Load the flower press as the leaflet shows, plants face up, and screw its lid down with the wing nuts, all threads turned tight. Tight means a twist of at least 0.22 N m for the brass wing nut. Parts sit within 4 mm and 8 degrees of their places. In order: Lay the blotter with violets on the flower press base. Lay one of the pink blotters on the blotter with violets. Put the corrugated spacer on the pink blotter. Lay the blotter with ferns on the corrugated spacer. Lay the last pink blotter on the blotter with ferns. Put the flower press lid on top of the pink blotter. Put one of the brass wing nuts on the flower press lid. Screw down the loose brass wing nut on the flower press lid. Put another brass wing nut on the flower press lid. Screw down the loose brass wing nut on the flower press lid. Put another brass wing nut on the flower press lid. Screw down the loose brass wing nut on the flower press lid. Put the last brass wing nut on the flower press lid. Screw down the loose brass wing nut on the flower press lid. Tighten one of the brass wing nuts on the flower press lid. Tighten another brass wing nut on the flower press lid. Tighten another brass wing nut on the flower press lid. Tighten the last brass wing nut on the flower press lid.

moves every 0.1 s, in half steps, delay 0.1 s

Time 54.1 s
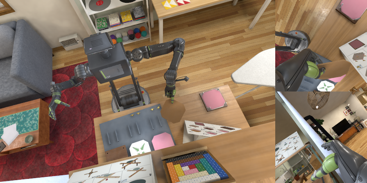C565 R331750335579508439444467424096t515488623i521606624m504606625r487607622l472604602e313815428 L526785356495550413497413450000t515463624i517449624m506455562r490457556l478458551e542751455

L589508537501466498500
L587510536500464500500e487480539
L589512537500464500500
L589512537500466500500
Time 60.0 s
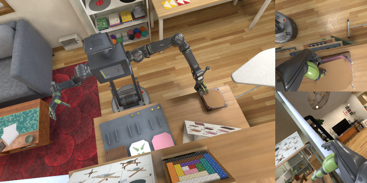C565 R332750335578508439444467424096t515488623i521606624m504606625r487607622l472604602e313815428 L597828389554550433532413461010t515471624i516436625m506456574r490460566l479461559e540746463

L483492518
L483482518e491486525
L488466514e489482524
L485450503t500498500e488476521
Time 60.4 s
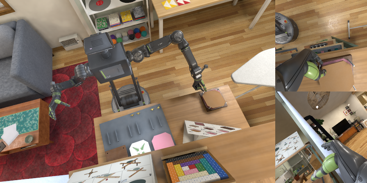C565 R332750335578508439444467424096t515488623i521606624m504606625r487607622l472604602e313815428 L594826393554550433532414461010t515471624i516436625m506456574r490460566l479461559e538742467

L475442495t500493498i500505499m500500499r500500499l500500499e487478523
L458444481501502498500t500498500i500501500m499500500r499500500l501500500
L437468461501506498500t501493498i501506498m500500499r500500499l500500499
L421490448500508500500t500501500i500499500m500500501r500500501l500500501
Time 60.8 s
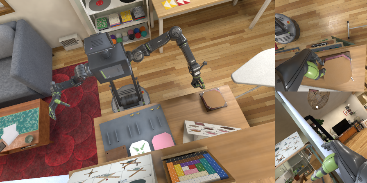C565 R331749335578508439444467424096t515488623i521606624m504606625r487607622l472604602e313816428 L589815392554550432531413461004t515466623i516439624m506456573r490460565l479461559e536738472

L417498441502508501500t500503501i500498501
L413500439502508501500i499496502
L413500439500508500500
L412500440500508500500
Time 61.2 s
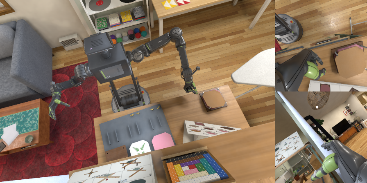C565 R331750335578508438444467424096t515488623i521606624m504606625r487607622l472604602e313816428 L571814380550551430529414458007t515468624i516437625m506456574r490460566l478461560e537740468

L412498440500508500500
L412498440500508500500
L413500439502510501500
L415500440502508501500
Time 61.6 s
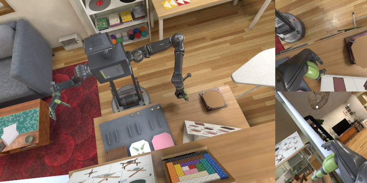C565 R331750335578508439444467424096t515488623i521606624m504606625r487607622l472604602e313816428 L549814366545551427526414456008t515469625i515436626m506457574r490460566l478461560e541751457

L412500440500508500500
L412500440500508500500e504552424
L412500440500508500500e498552418
L415498440500508500500
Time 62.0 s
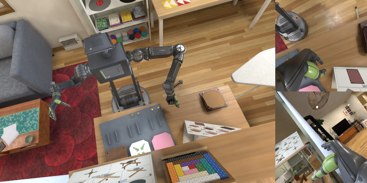C565 R331750335578508438444467424096t515488623i521606624m504606625r487607622l472604602e313815428 L533815355541552425524415454008t515469625i515436626m506456574r490460566l478461560e543761446

L414502441502508501500
L414498441502508501500
L411500442502508501500
L411500442500508500500
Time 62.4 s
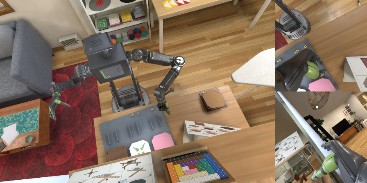C565 R331750335578508438444467424096t515488623i521606624m504606625r487607622l472604602e313815428 L514815342536553423522415452008t515469625i515436626m506456574r490460566l478461560e539772426

L414500441499508502500
L414498441499510502500
L415498444500508500500e449514416
L415500444500508500500e446508418
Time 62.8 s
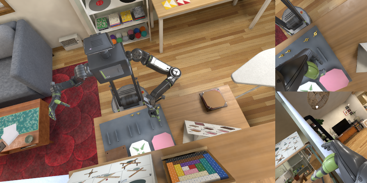C565 R331750334578508438444467424096t515488623i521606624m504606625r487607622l472604602e313815428 L494815328530553421519415450008t515469625i515436626m506456574r490460566l478461560e530779406

L413500443500508500500
L413498443502508501500
L415498444502508501500
L418500446500508500500
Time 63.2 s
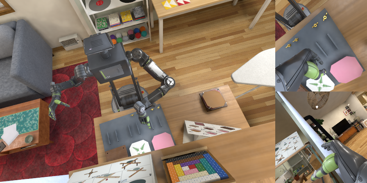C565 R331750334578508438444467424096t515488623i521606624m504606625r487607622l472604602e313816428 L475815316526554420516416448008t515469625i515436626m506456574r490460566l478461560e517781389

L423498449499508502500
L436498459499508502500
L452498468500506500500
L465498477500504500500
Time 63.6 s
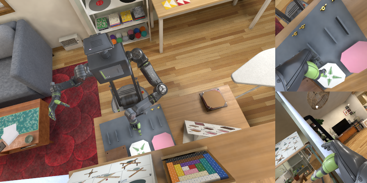C565 R331750334578508439444468424096t515488623i521606624m504606625r487607622l472604602e313815428 L457815303521555419513416447008t515469625i515436626m506456574r490460566l478461560e500780376

L474498485
L483498490499502502500
hold
L499496502
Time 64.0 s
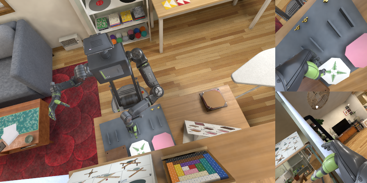C565 R331750334578508439444467424096t515488623i521606624m504606625r487607622l472604602e313816428 L452815300520555419513416447008t515469625i515436626m506456574r490460566l478461560e496779373

hold
hold
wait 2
L504500505
L506500506
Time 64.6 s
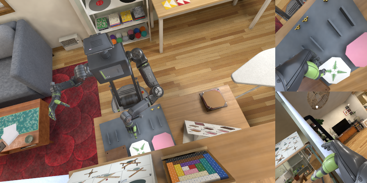C565 R331750334578508439444467424096t515488623i521606624m504606625r487607622l472604602e313816428 L451815300519555419513416447008t515469625i515436626m506456574r490460566l478461560e497779373

hold
hold
hold
L500520496497504498500
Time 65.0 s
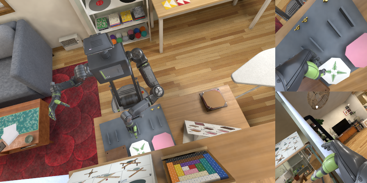C565 R331750334579508439444467424096t515488623i521606624m504606625r487607622l472604602e313816428 L452815300519555419513416447008t515469625i515436626m506456574r490460566l478461560e497780374

L502542489494506499500
L503550488494506499500
L503546488494504499500
L502540489
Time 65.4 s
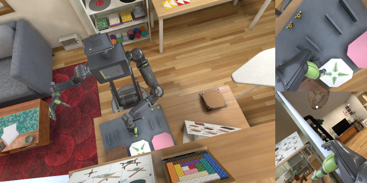C565 R331750334578508439444467424096t515488623i521606624m504606625r487607622l472604602e313816428 L452824298517551416510414450008t515469625i515436626m506456574r490460566l478461560e497783375

L502534492
L504524489
L507516483
L507506479
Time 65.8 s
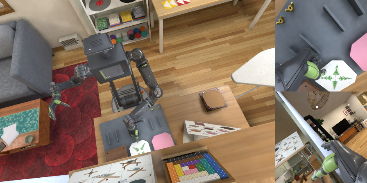C565 R331750334578508439444467424096t515488623i521606624m504606625r487607622l472604602e313816428 L452831295517550415510414451008t515469625i515436626m506456574r490460566l478461560e495786375

L507498476
L505496475
L506498478
L503496488
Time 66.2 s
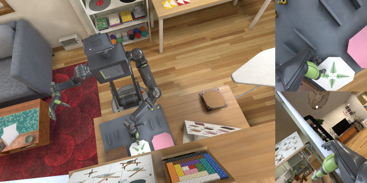C565 R331750334578508439444467424096t515488623i521606624m504606625r487607622l472604602e313815428 L454831289517551415510414450008t515469625i515436626m506456574r490460566l478461560e492785374

L502496497
hold
L502498504t500494500i501506500
hold
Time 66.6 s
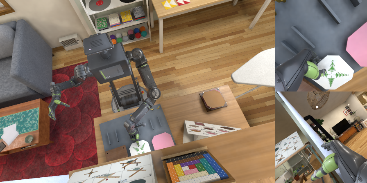C565 R331750334579508439444467424096t515488623i521606624m504606625r487607622l472604602e313816428 L454831288517550415510414451008t515469625i515437626m506456574r490460566l478461560e491784373

Lt500494500i501506500
Lt500495500i500506500
Lt500495500i500506500
Lt500498499i500503499
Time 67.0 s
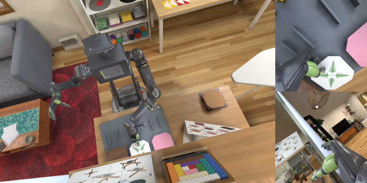C565 R331750334579508439444467424096t515488623i521606624m504606625r487607622l472604602e313816428 L454831288517550415510414451000t515463625i516443627m506456574r490460566l478461560e491784373

Lt501492497i502508497m500500499r500500499l501500499
Lt501485494i502514494m500500497r500500497l501500497
Lt502479492i503514493
Lt501479492m500500497r500500497l501500497
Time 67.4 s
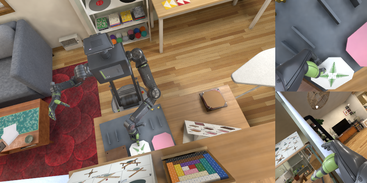C565 R331750334578508439444467424096t515488623i521606624m504606625r487607622l472604602e313816428 L454831288517550415509413451000t515465625i517449625m506456572r490460564l479461558e491784373

Li502509496m500500497r500500497l501500497
Lt501483494i501511496m500500497r500500497
hold
L501496503t501485495i501513495m500500497r500500497l500500498
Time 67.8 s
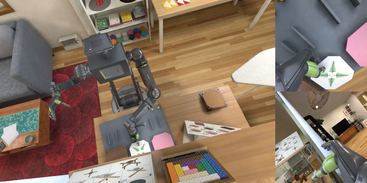C565 R331750334579508439444467424096t515488623i521606624m504606625r487607622l472604602e313816428 L454831288517550415510413451000t515461624i517447625m506456569r490460561l480461555e491784373

L501486503
L502476501
L502468501t502484494i502511495m500500497r500499498l500499498
L502462501
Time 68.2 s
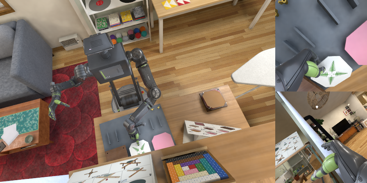C565 R331750334579508439444467424096t515488623i521606624m504606625r487607622l472604602e313816428 L454828288517550415509414451000t515461624i516447625m506456566r491460559l479461553e492783373

L501446503
L501432503i502512495m500499498r499499499l500499499
L504416505
L510410510
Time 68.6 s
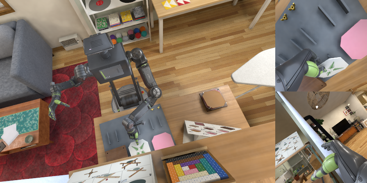C565 R331750334579508439444467424096t515488623i521606624m504606625r487607622l472604602e313816428 L454816288517550415509414450000t515461624i517448624m506456563r490459557l479459551e493778371

L524410527i502511496r500498499l500499500
L541422545
L557438561
L566452570
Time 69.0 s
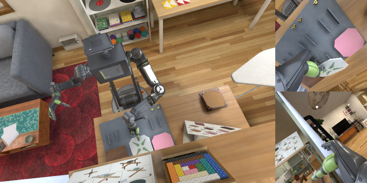C565 R331750334579508439444467424096t515488623i521606624m504606625r487607622l472604602e313816428 L462797296517550415509414451000t515461624i517448625m506455563r490457556l478458551e504770374

L569458577500502500500
L569460577
L569460577
L569460577e572472567
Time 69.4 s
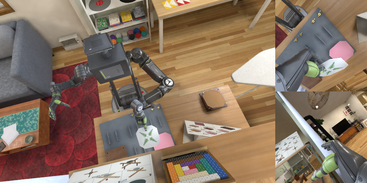C565 R331750334579508439444467424096t515488623i521606624m504606625r487607622l472604602e313816428 L475789310516550415509413451000t515461624i517448625m507455563r490457556l478458551e516769383

L572460576e569466572
L572460576
L572464576
L574466572
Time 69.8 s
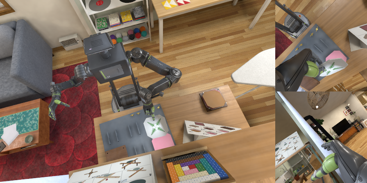C565 R331750334579508439444467424096t515488623i521606624m504606625r487607622l472604602e313815428 L490781326516550415509413451000t515461624i517448625m506455563r490457556l478458551e530763398

L576472572500502500500
L581476572
L583482568
L585488565
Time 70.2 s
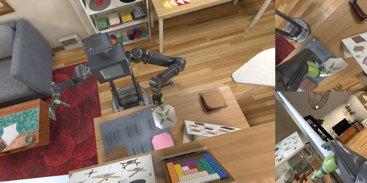C565 R331750334579508439444467424096t515488623i521606624m504606625r487607622l472604602e313815428 L507775342515550414508413451000t515461624i517448625m506455563r490457556l478458551e540759419

L586492563502500501500
L590496561
L592502557
L591508555501502498500
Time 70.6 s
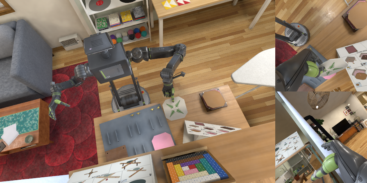C565 R331750335579508439444467424096t515488623i521606624m504606625r487607622l472604602e313815428 L526774355515550415509413451000t515461624i517448625m507455563r490457556l478458551e543754444

L591514550
L593518547t503484494i501510496
L592522544
L593526542500500500500
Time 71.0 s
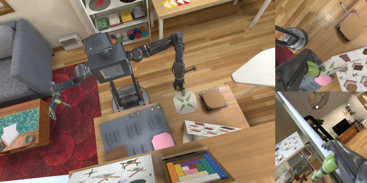C565 R331750335579508439444467424096t515488623i521606624m504606625r487607622l472604602e313815428 L546778366514550415508413451000t515461624i517448625m507455563r490457556l478458551e539746465

L594532538
L595534536500502500500
L594538533
L594538533
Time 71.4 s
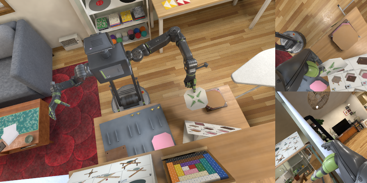C565 R331750335579508439444467424096t515488623i521606624m504606625r487607622l472604602e313815428 L570786375513550414508413451000t515460624i517448625m507455563r490457556l478458551e536741473

L592538532
L590538531
L589538530
L587534529
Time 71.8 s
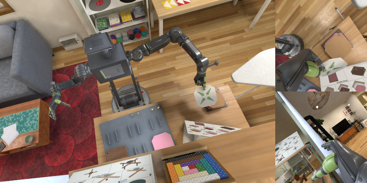C565 R331750335579508439444467424096t515488623i521606624m504606625r487607622l472604602e313815428 L590795383513550414508413451000t515460624i517448625m507455563r490457556l478458551e537743470

L574530524500502500500
L560524520
L542516515
L529510510
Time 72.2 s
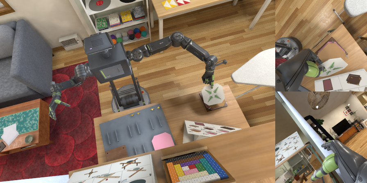C565 R332750335578508439444467424096t515488623i521606624m504606625r487607622l472604602e313815428 L604801388512550414507413451000t515460624i517448625m507455563r490457556l478458551e540747464

L514504504
hold
hold
hold
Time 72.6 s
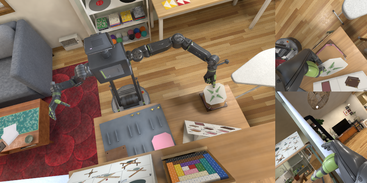C565 R331750335578508439444467424096t515488623i521606624m504606625r487607622l472604602e313815428 L606802388512550414507413451000t515460624i517448625m507455563r490457556l478458551e540748462

hold
hold
L498498496
L496496495
hold
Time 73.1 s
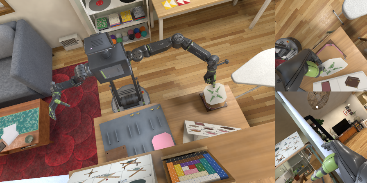C565 R332750335578508439444467424096t515488623i521606624m504606625r487607622l472604602e313815428 L606802388512550414507413451000t515460624i517448625m507455563r490457556l478458551e540748462

hold
L498498499
L498500499
L506514497500498500500
L517530491500496500500
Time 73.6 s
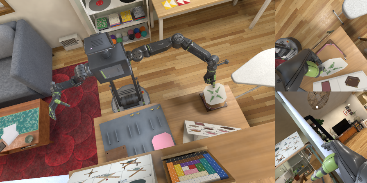C565 R331750335578508439444467424096t515488623i521606624m504606625r487607622l472604602e313815428 L605802388512550414507413451000t515460624i517448625m507455563r490457556l478458551e540748462

L517540491500496500500
L510542494
L504544498501498498500
L499542497
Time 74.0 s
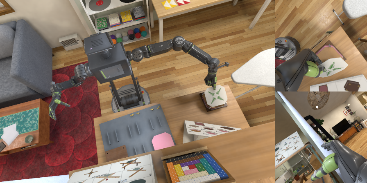C565 R332750335578508439444467424096t515488623i521606624m504606625r487607622l472604602e313815428 L609810387514550414508413451000t515460624i517448625m507455563r490457556l478458551e541751458

L497538501
L498536503
L498532503
L498528503
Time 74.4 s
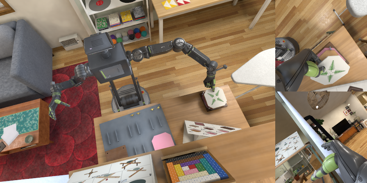C565 R331750335578508439444467424096t515488623i521606624m504606625r487607622l472604602e313815428 L609820387515550415508413451000t516460624i516446625m507455563r490457556l478458551e542753456

L496526502
L496524502
L497522501
L499518502t501487495i502511496
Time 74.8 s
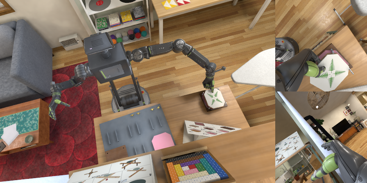C565 R331750335578508439444467424096t515488623i521606624m504606625r487607622l472604602e313815428 L609825388515550415508413451000t517460624i516446625m507455563r490457556l478458551e542754455

L497512501t501494498i501505499
L498504499t500499500i500499500
L498500499t500502500i499498500
Lt500503499i499496499
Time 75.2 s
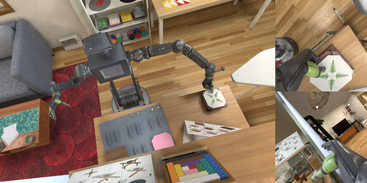C565 R331750335578508439444467424096t515488623i521606624m504606625r487607622l472604602e313815428 L609827388515549414508413452000t517462624i516444626m507455563r490457556l478458551e542755455

L499498497502500501500t499507499i499493499m500501504r500501504l501502502
Lt499507500i499492500l501503503
Li499493501m500501508r500502507l500502505
L497496498t499501501i499495501m500500505l500501504
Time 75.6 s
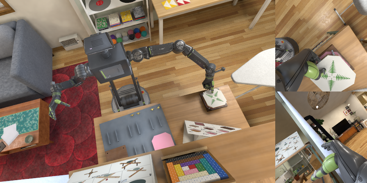C565 R332750335578508439444467424096t515488623i521606624m504606625r487607622l472604602e313815428 L609828388515550415509413451007t516469624i515438625m507456566r490458560l479461553e542755454

Lm500499504r500499503
Lm500500502r500500502l501500502
Lm500500502r500500502
L498502499m499500502r500501502l500500502
L500504500m499500502
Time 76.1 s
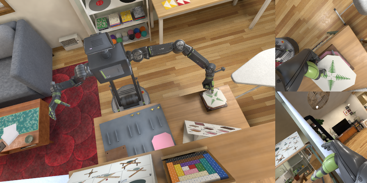C565 R332750335578508439444467424096t515488623i521606624m504606625r487607622l472604602e313815428 L609827388515550415509413451008t515469625i515436625m507456572r490459565l479461558e542755454

L501504503l500500502
L502502504
L503502506m500500501
L504502505
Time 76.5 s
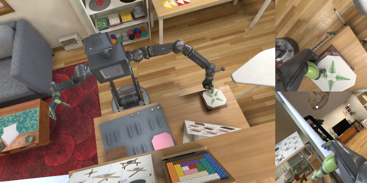C565 R331750335578508439444467424096t515488623i521606624m504606625r487607622l472604602e313815428 L609828389515550415509413451007t515469625i515438625m506457574r490459566l479461560e542755454

hold
Li499495502
L500500500
hold
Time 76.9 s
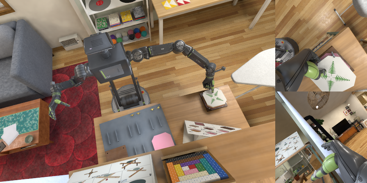C565 R331750335578508439444467424096t515488623i521606624m504606625r487607622l472604602e313815428 L610828390515550415509413451007t515469625i515438625m506457574r490459566l479461560e542755454

hold
L498500503i499494501
L496500511
L494498518
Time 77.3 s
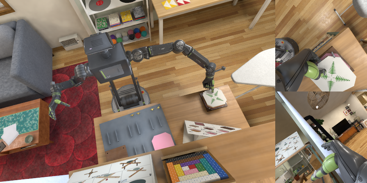C565 R331750335578508439444467424096t515488623i521606624m504606625r487607622l472604602e313815428 L610828390515550415509413451008t515469625i515437626m506457574r490459566l479461560e542755454

L496496519
L496494519i499496500
L496494519i500501499
L493492521i501503499
